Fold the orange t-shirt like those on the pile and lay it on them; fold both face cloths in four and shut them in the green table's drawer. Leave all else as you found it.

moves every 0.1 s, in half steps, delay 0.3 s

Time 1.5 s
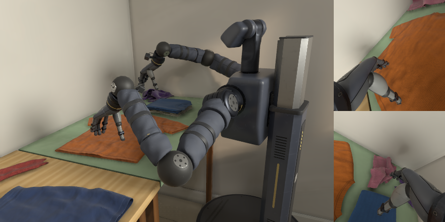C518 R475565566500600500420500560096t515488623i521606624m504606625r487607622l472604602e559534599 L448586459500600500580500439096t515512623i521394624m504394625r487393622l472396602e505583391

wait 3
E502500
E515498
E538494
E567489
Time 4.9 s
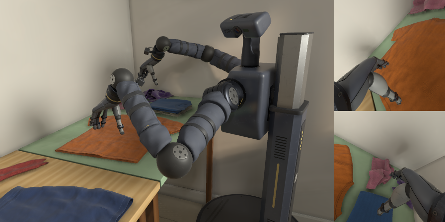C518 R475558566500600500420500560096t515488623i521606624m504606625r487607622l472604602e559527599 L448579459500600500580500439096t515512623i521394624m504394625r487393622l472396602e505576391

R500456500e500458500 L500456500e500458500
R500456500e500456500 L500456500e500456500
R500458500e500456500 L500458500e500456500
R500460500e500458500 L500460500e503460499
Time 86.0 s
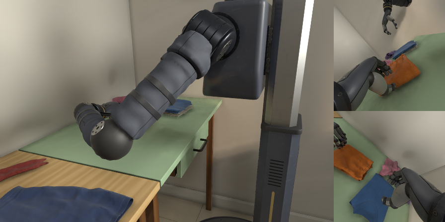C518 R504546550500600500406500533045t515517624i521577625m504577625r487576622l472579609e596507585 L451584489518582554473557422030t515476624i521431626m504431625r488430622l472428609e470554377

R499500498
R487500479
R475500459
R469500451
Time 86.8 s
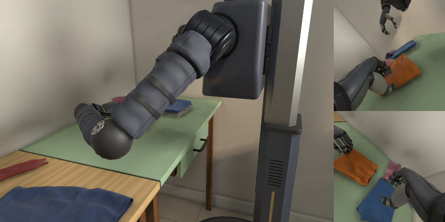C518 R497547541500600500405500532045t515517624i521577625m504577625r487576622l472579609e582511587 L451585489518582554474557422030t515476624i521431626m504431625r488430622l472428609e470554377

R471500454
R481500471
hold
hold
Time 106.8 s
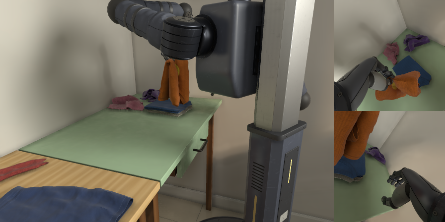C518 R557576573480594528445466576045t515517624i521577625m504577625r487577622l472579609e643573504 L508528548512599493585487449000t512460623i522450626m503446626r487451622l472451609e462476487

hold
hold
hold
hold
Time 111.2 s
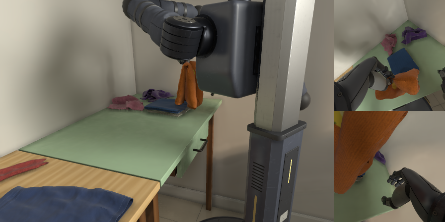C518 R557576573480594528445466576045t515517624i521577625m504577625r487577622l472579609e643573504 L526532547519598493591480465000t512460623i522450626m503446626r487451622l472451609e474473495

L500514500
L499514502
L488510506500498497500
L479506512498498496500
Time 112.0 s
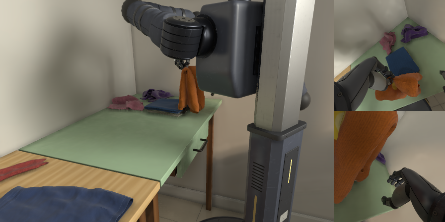C518 R557576573480594528445466576045t515517624i521577625m504577625r487577622l472579609e643573504 L523538548521598492591478466000t512460623i522450625m503446626r487451622l472451609e472477495

L474504515500500497500
L475504514498500496500
L476506512498500496500
L474506511499500494500
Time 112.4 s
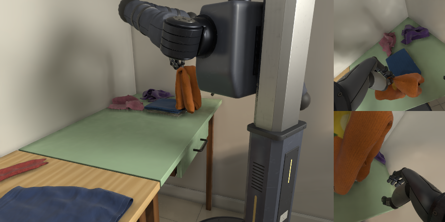C518 R557576573480594528445466576045t515517624i521577625m504577625r487577622l472579609e643573504 L518539551522597491591476465000t512460623i522450625m503446626r487451622l472451609e470476493

L474508511499500494500
L473510513499502494500
L473510513496502495500
L476508512496500495500
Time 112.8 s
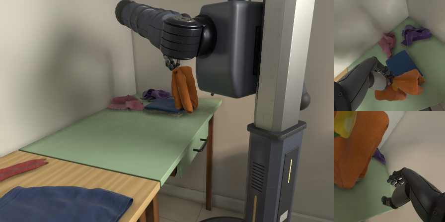C518 R557576573480594528445466576045t515517624i521577625m504577625r487577622l472579609e643573504 L512540554526596490590473466000t512460623i522450625m503446626r487451622l472451609e467479492

L476508512499500494500
L474510511499502494500
L473512513499502494500
L473516513498500493500
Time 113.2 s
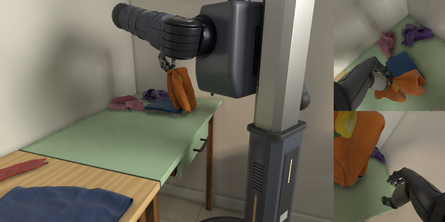C518 R557576573480594528445466576045t515517624i521577625m504577625r487577622l472579609e643573504 L507542557530595488588468466000t512460623i522450625m503446626r487451622l472451609e464482491

L475518514498500493500
L476518512496502495500
L474518511496502495500
L474518511499500494500
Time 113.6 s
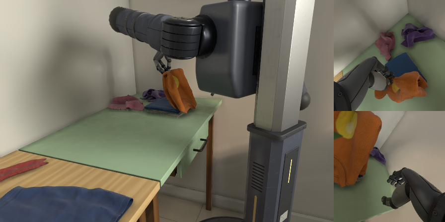C518 R557576573480594528445466576045t515517624i521577625m504577625r487577622l472579609e643573504 L501545559534593487586464465000t512460623i522450625m503446626r487451622l472451609e461485490

L474518511499500494500
L477516510498502493500
L485510506
hold
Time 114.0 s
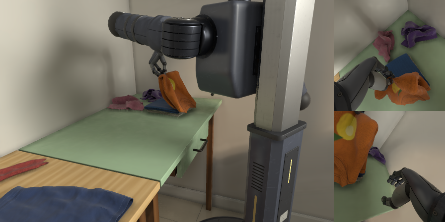C518 R557576573480594528445466576045t515517624i521577625m504577625r487577622l472579609e643573504 L496549562538591484584459465000t512460623i522450625m503446626r487451622l472451609e460489490

L500500500
hold
hold
hold
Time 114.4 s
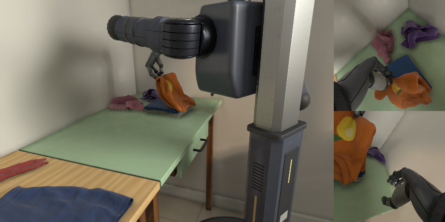C518 R557576573480594528445466576045t515517624i521577625m504577625r487577622l472579609e643573504 L493552563540590483583456465000t512460623i522450625m503446626r487451622l472451609e459491489

hold
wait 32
L492510504498500496500
L484520508496500495500
L481524508498500493500
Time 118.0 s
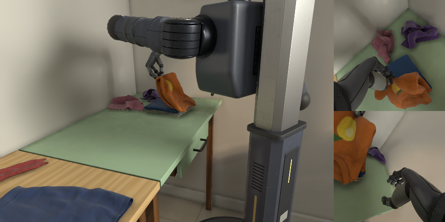C518 R557576573480594528445466576045t515517624i521577625m504577625r487577622l472579609e643573504 L493552563540590483583456465000t512460623i522450625m503446626r487451622l472451609e459491489

L481524508498502493500
L481524508498502493500
L481522508499500494500
L481524508499500494500
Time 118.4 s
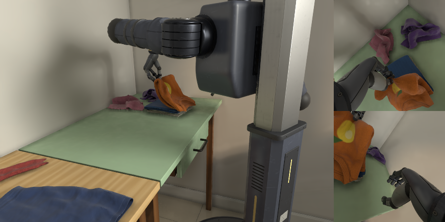C518 R557576573480594528445466576045t515517624i521577625m504577625r487577622l472579609e643573504 L490556565544588481581452465000t512460623i522450625m503446626r487451622l472451609e459494490

L481524508496502495500
L484528508496502495500
L484530508498502493500
L485532506498502493500
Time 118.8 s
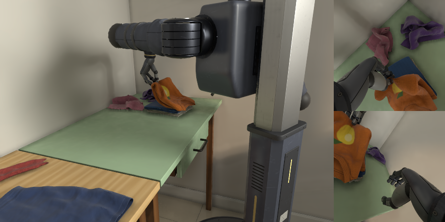C518 R557576573480594528445466576045t515517624i521577625m504577625r487577622l472579609e643573504 L486561567548585479578448466000t512460623i522450625m503446626r487451622l472451609e459499490

L485534506498502493500
L485532506498504493500
L487532508498504493500
L491530506498502493500
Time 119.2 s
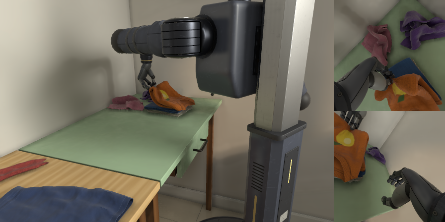C518 R557576573480594528445466576045t515517624i521577625m504577625r487577622l472579609e643573504 L482568568551582476575443466000t512460623i522450625m503446626r487452622l472451609e461504491

L493526502498500496500
L493524502498500496500
L493526502498500496500
L493526502
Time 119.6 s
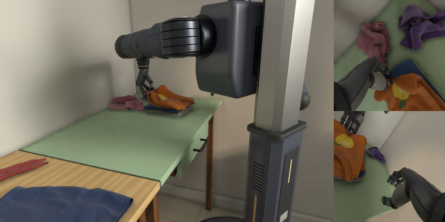C518 R557576573480594528445466576045t515517624i521577625m504577625r487577622l472579609e643573504 L480574570555579473571439465000t512460623i522450625m503446626r487452622l472451609e463509493

L496524502498500496500
L497514500
hold
hold
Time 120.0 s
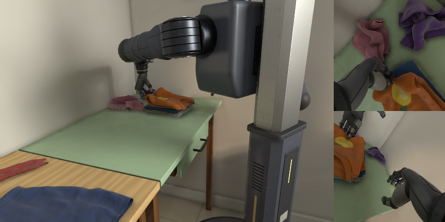C518 R557576573480594528445466576045t515517624i521577625m504577625r487577622l472579609e643573504 L479580570557577472570437466000t512460623i522450625m503446626r487452622l472451609e466513495

hold
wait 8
L496500502
L491502506
L488504506
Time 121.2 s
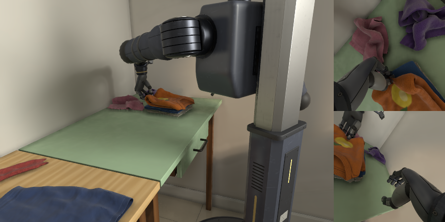C518 R557576573480594528445466576045t515517624i521577625m504577625r487577622l472579609e643573504 L478581570558577472569436466000t512460623i522450625m503446626r487452622l472451609e467514495

L489502504
L493500502
hold
hold
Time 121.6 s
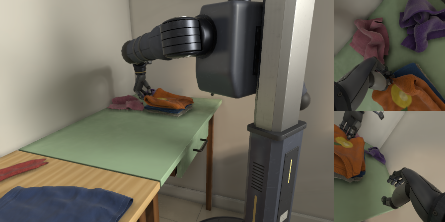C518 R557576573480594528445466576045t515517624i521577625m504577625r487577622l472579609e643573504 L477582571558577472569436466000t512460623i522450625m503446626r487452622l472451609e469514496

Lt509461477i496524487m502515492
Lt507471486i497515493m502509495r500497500l499495500
L499500502t504494497i499497499m501497498r500492500l499487501
Lt503511501i499485500m500489499r499480502l500479501
Lt502514501i497484500m500489499r500483500l501485500
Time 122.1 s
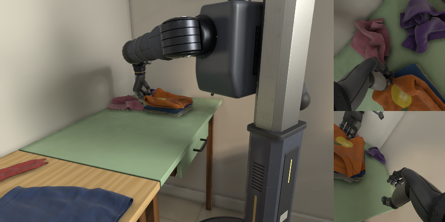C518 R557576573480594528445466576045t515517624i521577625m504577625r487577622l472579609e643573504 L476582571558577472569436466000t512460624i522450625m503446626r487452622l472451609e470514497

Lt502516502i497485499m500490500r500490499l501493499
Lt500508501i499493500m500496500l501498499
Lt500502500i499498500
Lt500499500i500502501m500501500
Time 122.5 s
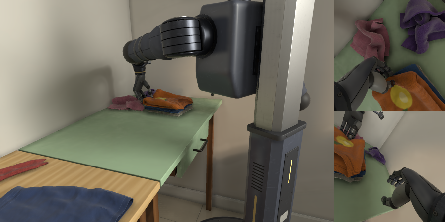C518 R557576573480594528445466576045t515517624i521577625m504577625r487577622l472579609e643573504 L476582572558577472569436466019t515469624i522437625m504435625r487433623l472432610e470514497

Lt500498500i500502500
L500498500
hold
L498498499
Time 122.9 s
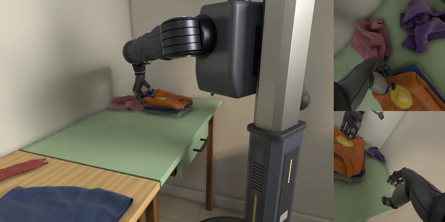C518 R557576573480594528445466576045t515517624i521577625m504577625r487577622l472579609e643573504 L476582572558577472569436466026t515474625i521433626m504433625r487433622l473431609e470514497

hold
L497498500
L489492504
L484488508
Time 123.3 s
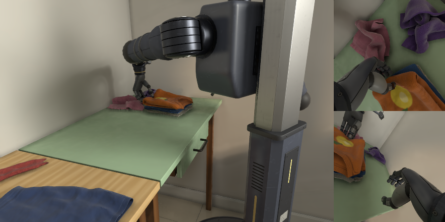C518 R557576573480594528445466576045t515517624i521577625m504577625r487577622l472579609e643573504 L476581572558577472569436466024t515473625i521434625m504433625r487433622l473431609e470514497

L481486508
L478486509
L478486509
L480486507
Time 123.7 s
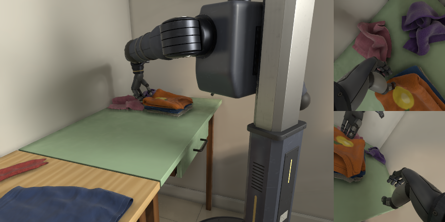C518 R557576573480594528445466576045t515517624i521577625m504577625r487577622l472579609e643573504 L473580573558577472569436466024t515473625i521434625m504433625r487433622l473431609e472514498

L484478501502500504500
L488470493504502511500
L484466485506504512500e423468460
L485462484507504510500
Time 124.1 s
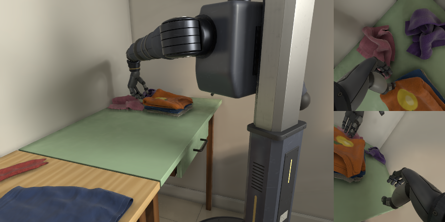C518 R557576573480594528445466576045t515517624i521577625m504577625r487577622l472579609e643573504 L469576574558577472569436466024t515473625i521434625m504433625r487433622l473431609e480512502

L486458485506504512500
L489456484505504514500
L490464487506504512500
L493482492
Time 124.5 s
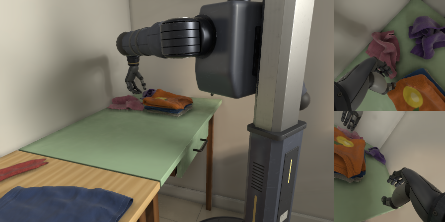C518 R557575573480594528445466576045t515517624i521577625m504577625r487577622l472579609e643573504 L465569572550583475573444462024t515473625i521434625m504433625r487433622l473431609e465506495

hold
hold
hold
L501500498
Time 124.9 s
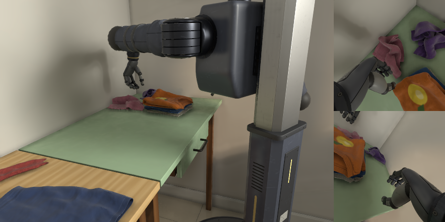C518 R557575573480594528445466576045t515517624i521577625m504577625r487577622l472579609e643573504 L463563570544587476576450458024t515473625i521434625m504433625r487433622l473431609e459501490

L507500500502502504500t500495500i500504500m500505500r500505500l500505500
L528502509507510510500
L551502515512516517500t500496499i500501500m500501500
L560502517514516521500t501487496i500506498m500503498
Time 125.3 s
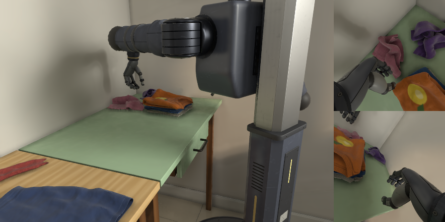C518 R557576573480594528445466576045t515517624i521577625m504577625r487577622l472579609e643573504 L464563570543587476576450458024t515473625i521434625m504433625r487433622l473431609e459501490

L559504514516516522500t500499500i500501500m500501500e508480506
L558504513516518519500
L556504515516518519500t499506502
L556506515514516521500
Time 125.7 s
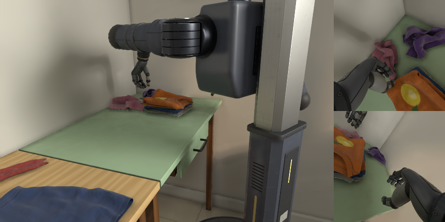C518 R557576573480594528445466576045t515517624i521577625m504577625r487577622l472579609e643573504 L474564573529594480577465446010t516463623i521439624m504438625r487438621l473436609e459500490

L549510514512514517500
L528520513
L510530513
L503534512500500500500
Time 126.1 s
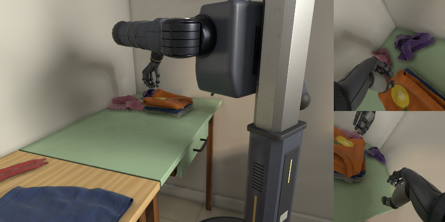C518 R557576573480594528445466576045t515517624i521577625m504577625r487577622l472579609e643572504 L485565577512599489572483433014t515467625i521438625m504438625r487438621l473436609e463497493

L503534512
L503526512
L502520511
L500520513
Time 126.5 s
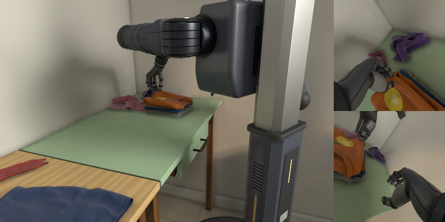C518 R557576573480594528445466576045t515517624i521577625m504577625r487577622l472579609e643572504 L488572579510599490571486431015t515468625i521438625m504438625r487438621l473436609e466500496

L499520512
L500520513e514524508
L502520511e510526503
L500518507e506526499
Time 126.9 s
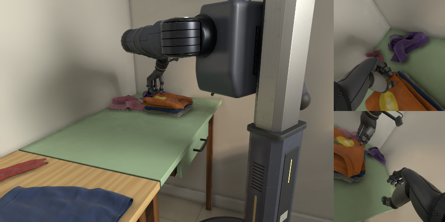C518 R557575573480594528445466576045t515517624i521577625m504577625r487577622l472579609e643572504 L488577582510599490571486431015t515468625i521438625m504438625r487438621l473436609e469504497

L500516503e504524501
L500518500e504522501
L500514500e503516500
L500508500
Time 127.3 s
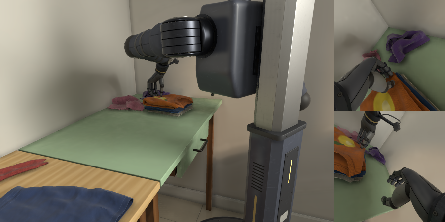C518 R557576573480594528445466576045t515517624i521577625m504577625r487577622l472579609e643573504 L488581584510599490571486431015t515468625i521438625m504438625r487438621l473436609e472510498

hold
hold
L501484498e494502495
L500470497e491506496
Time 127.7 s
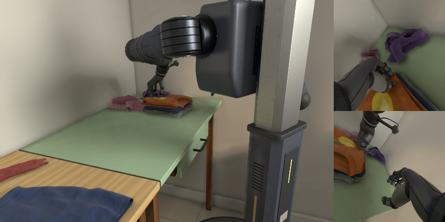C518 R557576573480594528445466576045t515517624i521577625m504577625r487577622l472579609e643572504 L488583584510599490571486431015t515468625i521438625m504438625r487438621l473436609e472513498

L500464497e489502492
L498464499e492502494
L498464499
L498466493
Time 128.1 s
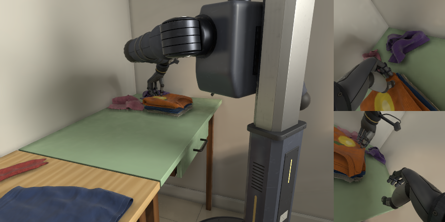C518 R557576573480594528445466576045t515517624i521577625m504577625r487577622l472579609e643573504 L489579584510599490571486431015t515468625i521438625m504438625r487438621l473436609e471513498

L488458476502500501500
L477452458503500502500
L468450449503500502500
L468452449503500502500
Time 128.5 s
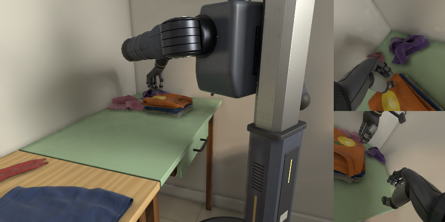C518 R557576573480594528445466576045t515517624i521577625m504577625r487577622l472579609e643573504 L488571583510599490571486431015t515468625i521438625m504438625r487438621l473436609e469512497

L471452451502500504500
L475454454502500504500
L484472471
hold
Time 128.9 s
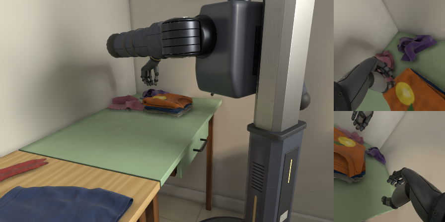C518 R557575573480594528445466576045t515517624i521577625m504577625r487577622l472579609e643573504 L481560572507600494572490431015t515468625i521438625m504438625r487438621l473436609e457507488

L500500500
hold
L500500500500502500500t500504500i500496500m500496500r500496500l500496500
R493494500 L494504498500512500500t500508500i500492500m500492500r500492500l500492500e492492491
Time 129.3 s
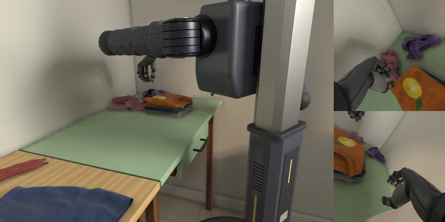C518 R557575573480594528445466576045t515517624i521577625m504577625r487577622l472579609e643573504 L478555567506600494572492431015t515468625i521438625m504438625r487438621l473436609e451504483

R486488502 L487508498502524501500
R482486504 L484510498503528502500
R482486504 L484514498504528501500
R485488504 L484512498504530501500
